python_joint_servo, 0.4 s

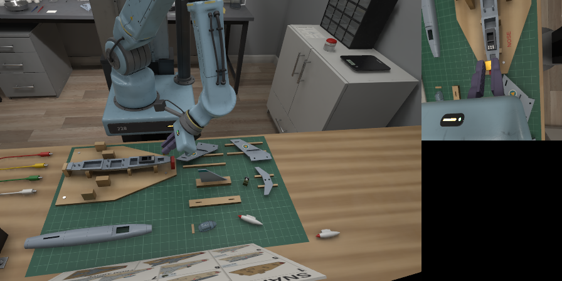R joints -42 34 -4 130 -60 62 -35, 371 108 94, 5 -69 -72, -100 -7 -1, 12. Torso joints 525. Base. Camera 853 137 583, -70 14 -70, 14 99 6
arm.servo_j([-0.738, 0.592, -0.075, 2.266, -1.042, 1.084, -0.609])
arm.gripper.move(0.012)
torso.move(0.525)
base.move(0.000, 0.000, 0.000)

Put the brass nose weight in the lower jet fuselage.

arm.servo_j([-0.706, 0.645, -0.089, 2.286, -1.031, 1.020, -0.536])
arm.gripper.move(0.000)
